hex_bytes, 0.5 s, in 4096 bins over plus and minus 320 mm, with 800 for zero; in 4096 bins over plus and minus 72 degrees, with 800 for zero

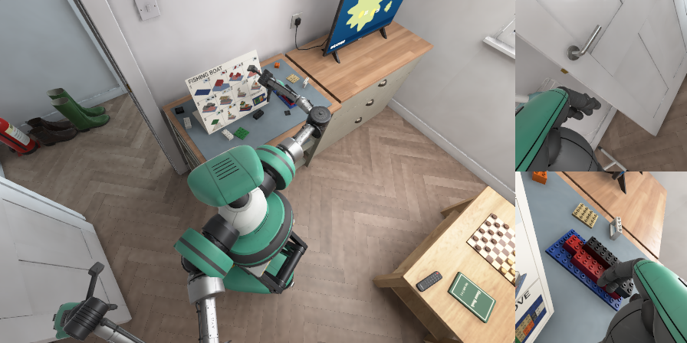R 137 955 990, 0 100 2, 74 -1 67, 80, tips 15 -1 125, 24 94 126, 6 94 126, -10 40 66, -21 39 59. L -444 789 -45, 0 100 -1, 100 0 8, 96, tips 15 12 123, 21 -106 124, 4 -106 125, -13 -107 122, -28 -104 102. Base. Camera 1054, 4 88 46, 100 -4 0

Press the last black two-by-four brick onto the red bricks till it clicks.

7F558C8427FF7FA7582B8800800800800800800800800800800800800800800800800800800800800800000800800800800800800800800800800800800800800800800800800
